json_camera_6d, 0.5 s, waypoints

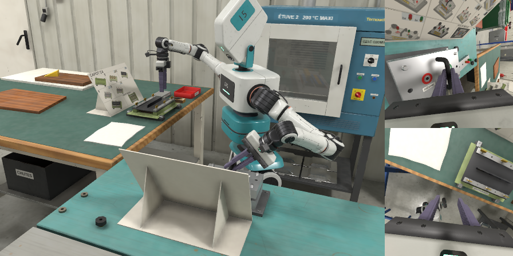R -170 -230 1933, -2 93 37, 14 -37 92, 57. L 139 149 1249, -68 53 51, -63 -78 -3, 14. Base. Camera 1622, 1 -93 -37
{"right": {"position": [-0.170, -0.230, 1.933], "rotation": [-0.989, -0.069, 0.128, 0.144, -0.366, 0.919], "gripper": 0.057}, "left": {"position": [0.139, 0.149, 1.249], "rotation": [-0.380, 0.335, -0.862, -0.626, -0.780, -0.027], "gripper": 0.014}, "base": [0.000, 0.000, 0.000]}

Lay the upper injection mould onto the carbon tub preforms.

{"right": {"position": [-0.170, -0.230, 1.934], "rotation": [-0.989, -0.069, 0.127, 0.144, -0.365, 0.920], "gripper": 0.057}, "left": {"position": [0.140, 0.153, 1.251], "rotation": [-0.382, 0.343, -0.858, -0.626, -0.779, -0.033], "gripper": 0.000}, "base": [0.000, 0.000, 0.000]}
